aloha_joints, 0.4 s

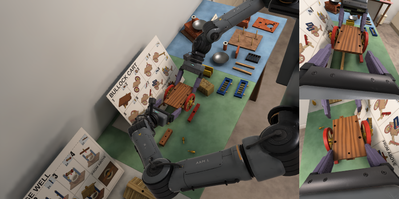R joints 76 48 -109 89 -24 27 -130, 511 -132 122, 5 76 -65, 100 -7 0, 84. L joints 64 35 -96 76 -23 37 -135, 520 16 136, -6 -91 -41, -100 6 0, 94. Torso joints 573. Base. Camera 76 681 1234, 39 -48 -79, -85 -51 -12
[1.121, 0.607, -1.671, 1.333, -0.400, 0.650, -2.360, 1.00, 1.326, 0.836, -1.910, 1.549, -0.413, 0.464, -2.268, 0.89, 0.573, 0.000, 0.000, 0.000]

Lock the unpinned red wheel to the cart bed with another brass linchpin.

[1.118, 0.598, -1.671, 1.328, -0.397, 0.647, -2.359, 1.00, 1.326, 0.841, -1.910, 1.553, -0.408, 0.464, -2.275, 0.78, 0.573, 0.000, 0.000, 0.000]
